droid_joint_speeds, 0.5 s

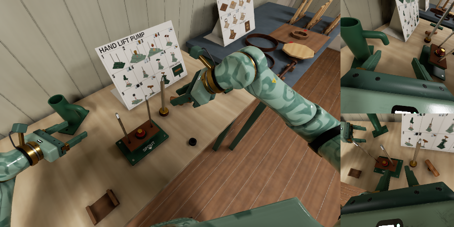R joints 45 42 -36 126 -144 88 -23, 475 -110 235, 40 58 -71, 82 -57 0, 40. L joints 3 19 12 109 -131 67 -70, 506 267 114, 73 -55 -40, -62 -78 -5, 84. Torso joints 315. Base. Head -12 52. Camera 148 -16 583, 60 -13 -79, -21 -98 0

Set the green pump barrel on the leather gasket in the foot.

[0.00, 0.00, 0.00, 0.00, 0.00, 0.00, 0.00, 0.64, 0.05, -0.05, 0.07, -0.14, 0.12, -0.10, -0.09, 0.23, 0.000, 0.000, 0.000, 0.000, 0.00, 0.00]
